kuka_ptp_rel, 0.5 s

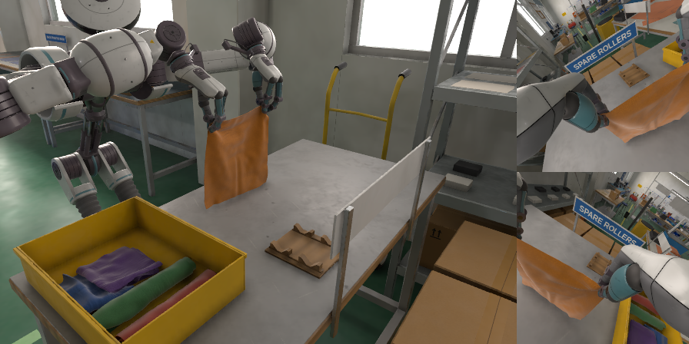R joints 125 39 -75 122 68 -92 78, 651 -11 1141, -1 8 -100, 100 7 0, 0, tips 18 51 153, 29 62 155, 7 63 154. L joints 123 66 -73 125 75 -82 58, 647 232 1140, -1 -8 -100, -100 6 1, 0, tips 21 -47 154, 30 -64 155, 6 -62 153. Torso joints 405. Base. Camera 1384 -729 1465, -56 71 -42, 78 62 1

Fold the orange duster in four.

R: PTP_REL {A1 -3.08, A2 -0.61, A3 -2.41, A4 -4.50, A5 -4.00, A6 4.10, A7 -3.01}
L: PTP_REL {A1 -3.46, A2 -2.18, A3 -2.00, A4 -4.53, A5 -3.91, A6 3.76, A7 -1.82}
SET_torso({t1 4.6})
